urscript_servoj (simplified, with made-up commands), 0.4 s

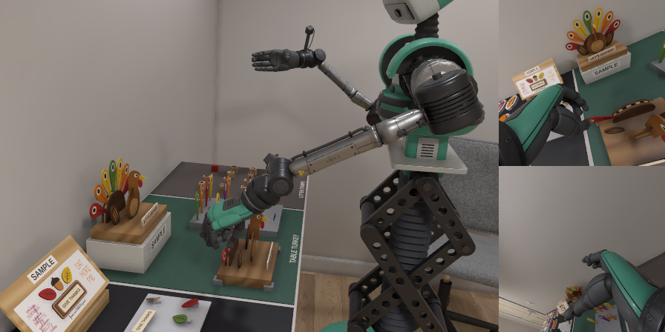R joints 8 43 14 123 -87 48 -118, 470 -199 458, 16 99 -1, 99 -16 -5, 96, tips 15 -12 123, 21 106 124, 4 106 125, -13 107 122, -28 104 102. L joints 61 94 -89 94 108 -19 0, 433 501 115, 8 -25 -97, -98 -17 -4, 14, tips 15 -32 125, 24 -61 126, 6 -61 125, -10 -40 66, -21 -39 59. Torso joints 343. Base. Camera 202 1407 589, 19 -93 -30, -98 -21 5
right: servoj([0.1454, 0.7527, 0.2526, 2.1406, -1.5244, 0.8404, -2.0549])
right: rq_move(0)
right: set_thumb([0.015, -0.012, 0.123])
right: set_index([0.021, 0.106, 0.124])
right: set_middle([0.004, 0.106, 0.125])
right: set_ring([-0.013, 0.107, 0.122])
right: set_little([-0.028, 0.104, 0.102])
left: servoj([1.0651, 1.6424, -1.5542, 1.6383, 1.8782, -0.3381, 0.0002])
left: rq_move(217)
left: set_thumb([0.015, -0.032, 0.125])
left: set_index([0.024, -0.061, 0.126])
left: set_middle([0.006, -0.061, 0.125])
left: set_ring([-0.010, -0.040, 0.066])
left: set_little([-0.021, -0.039, 0.059])
set_torso([0.343])
set_base([0.000, 0.000, 0.0000])

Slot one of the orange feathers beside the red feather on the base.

left: servoj([1.0724, 1.5551, -1.4306, 1.8363, 1.0501, -0.5779, 0.7386])
left: set_ring([-0.010, -0.040, 0.065])
left: set_little([-0.022, -0.039, 0.059])
set_base([0.000, 0.000, 0.0001])
